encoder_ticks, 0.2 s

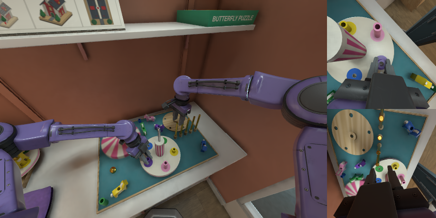R joints 131 13 46 84 -19 -82 119, 533 -70 982, -2 3 -100, -76 -65 0, 35. L joints 108 49 58 120 -45 -63 -48, 372 88 863, -23 -41 -88, -87 49 0, 21. Torso joints 703. Base. Camera 134 2 1426, 74 2 -67, 2 -100 0
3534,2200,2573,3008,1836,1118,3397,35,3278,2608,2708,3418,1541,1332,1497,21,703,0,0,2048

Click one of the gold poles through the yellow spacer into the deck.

3519,2179,2572,2972,1826,1114,3375,35,3279,2608,2709,3418,1542,1332,1497,13,703,0,0,2048
